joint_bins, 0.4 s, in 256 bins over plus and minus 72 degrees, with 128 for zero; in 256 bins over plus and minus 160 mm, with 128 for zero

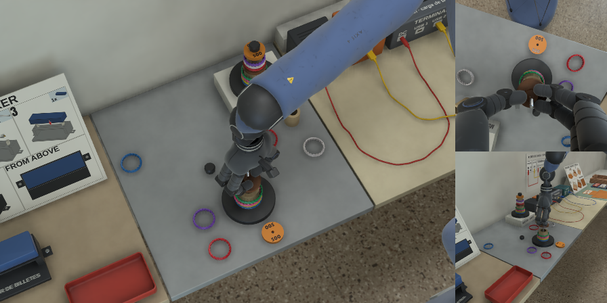R joints 120 16 -111 116 -68 19 98, 632 43 119, 2 -1 -100, 0 100 -1, 11, tips 0 -19 159, 15 13 160, -15 17 160. Torso joints 600. Base. Camera 46 493 1584, 40 -27 -88, -61 -79 -3

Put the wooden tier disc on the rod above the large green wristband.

127 128 128 128 128 127 128 0 128 129 128 128 127 127 128 127 127 128 128 128 128
